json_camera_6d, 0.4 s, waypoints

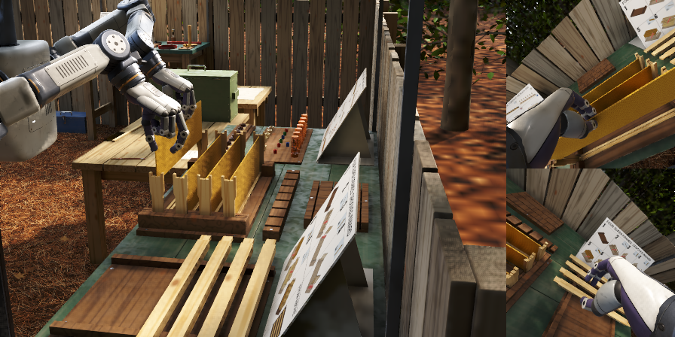R -187 -49 1303, 1 95 31, 98 5 -17, 29, tips 15 24 125, 24 69 126, 6 68 125, -10 40 66, -21 39 59. L -198 -137 1683, 7 96 28, -99 3 16, 0, tips 15 -41 124, 24 -53 126, 5 -54 125, -10 -40 60, -21 -38 55. Base. Camera 603, 0 -95 -30
{"right": {"position": [-0.187, -0.049, 1.303], "rotation": [0.173, -0.303, 0.937, 0.985, 0.048, -0.166], "gripper": 0.029, "thumb": [0.015, 0.024, 0.125], "index": [0.024, 0.069, 0.126], "middle": [0.006, 0.068, 0.125], "ring": [-0.010, 0.040, 0.066], "little": [-0.021, 0.039, 0.059]}, "left": {"position": [-0.198, -0.137, 1.683], "rotation": [-0.148, 0.286, -0.947, -0.987, 0.026, 0.161], "gripper": 0.000, "thumb": [0.015, -0.041, 0.124], "index": [0.024, -0.053, 0.126], "middle": [0.005, -0.054, 0.125], "ring": [-0.010, -0.040, 0.060], "little": [-0.021, -0.038, 0.055]}, "base": [0.000, 0.000, 0.000]}

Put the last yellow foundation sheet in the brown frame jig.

{"right": {"position": [-0.186, -0.049, 1.303], "rotation": [0.173, -0.303, 0.937, 0.985, 0.048, -0.166], "gripper": 0.029, "thumb": [0.015, 0.024, 0.125], "index": [0.024, 0.069, 0.126], "middle": [0.006, 0.069, 0.125], "ring": [-0.010, 0.040, 0.066], "little": [-0.021, 0.039, 0.059]}, "left": {"position": [-0.198, -0.089, 1.699], "rotation": [-0.147, 0.294, -0.945, -0.986, 0.028, 0.163], "gripper": 0.000, "thumb": [0.018, -0.063, 0.115], "index": [0.021, -0.041, 0.121], "middle": [0.005, -0.045, 0.120], "ring": [-0.010, -0.040, 0.060], "little": [-0.020, -0.038, 0.055]}, "base": [0.000, 0.000, 0.000]}
